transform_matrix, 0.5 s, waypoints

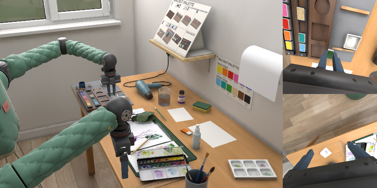R 608 -608 191, 0 0 -100, 0 100 0, 110. L 694 212 75, 1 0 -100, 100 10 1, 18. Base. Camera 483 -1450 857, 21 88 -43, 97 -24 -2
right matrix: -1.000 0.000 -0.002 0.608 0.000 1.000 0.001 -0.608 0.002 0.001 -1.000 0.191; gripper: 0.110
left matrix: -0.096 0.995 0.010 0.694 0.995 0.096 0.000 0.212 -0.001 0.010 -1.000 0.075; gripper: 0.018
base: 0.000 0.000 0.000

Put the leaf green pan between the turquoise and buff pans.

left matrix: -0.142 0.990 -0.002 0.593 0.990 0.142 0.003 0.256 0.003 -0.001 -1.000 0.068; gripper: 0.000
